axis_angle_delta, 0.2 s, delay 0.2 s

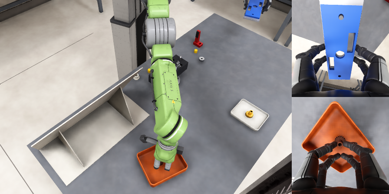R 339 -663 34, 0 0 -100, -12 99 0, 13, tips 18 -15 146, 18 14 147, -18 8 146, -18 -7 146. L 473 238 182, 0 0 -100, -100 0 0, 69, tips 18 42 146, 18 -43 146, -18 -43 146, -18 42 146. Base. Camera 404 -976 828, -25 55 -80, 91 41 1

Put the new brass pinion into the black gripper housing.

right position: 0.0 0.0 3.2; gripper: 2.6; thumb: 0.0 -0.6 0.0; index: 0.0 0.7 0.0; middle: 0.0 1.1 0.0; ring: 0.0 -1.3 0.0
left position: 0.0 -0.1 0.2; gripper: 5.4; thumb: 0.0 -3.9 -1.2; index: 0.0 5.6 -2.2; middle: 0.0 5.6 -2.2; ring: 0.0 -5.4 -2.3
base: 0.0 0.0 0.0
